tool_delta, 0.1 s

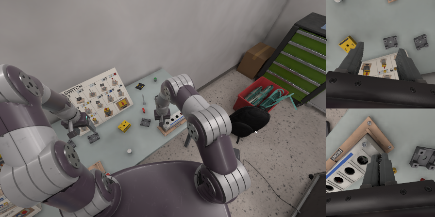R -6 820 455, -1 100 0, -99 -1 -13, 7. L -384 643 311, 0 100 1, -98 0 -18, 64. Base. Camera 891, 0 82 57, 100 0 0

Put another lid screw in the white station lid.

R500500500500500500515 L500500500 B500500500
